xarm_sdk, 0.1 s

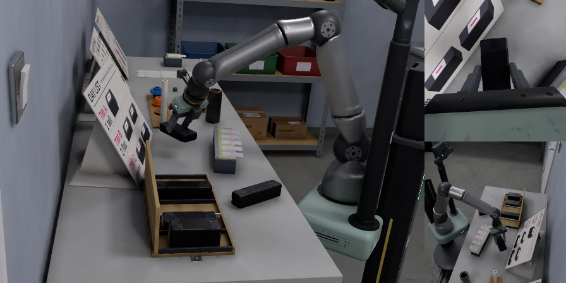R 532 235 892, 47 -14 -87, -29 -96 0, 53. Base. Camera -316 1559 1472, 44 -82 -37, -86 -50 8
arm.set_servo_cartesian([532.0, 235.1, 892.5, 179.9, -29.5, -16.9])
arm.set_gripper_position(410)
base.move(0.0, 0.0, 0.0)

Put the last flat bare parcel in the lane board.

arm.set_servo_cartesian([501.2, 276.9, 892.5, 179.9, -29.5, -8.9])
arm.set_gripper_position(333)
